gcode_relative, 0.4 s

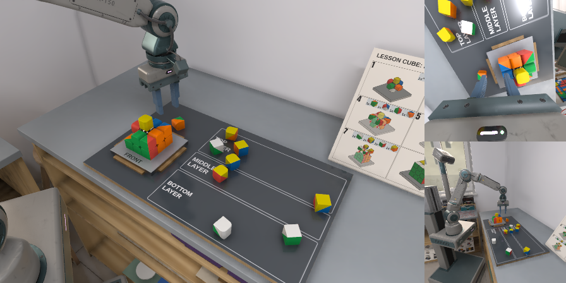R 482 245 910, 1 0 -100, -95 -31 -1, 38. Camera 325 -405 1351, 31 70 -65, 92 -40 1

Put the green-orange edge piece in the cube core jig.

G91 G1 X32.2 Y24.9 Z-43.6 A-0.2 B0.0 C-6.8 S38.5
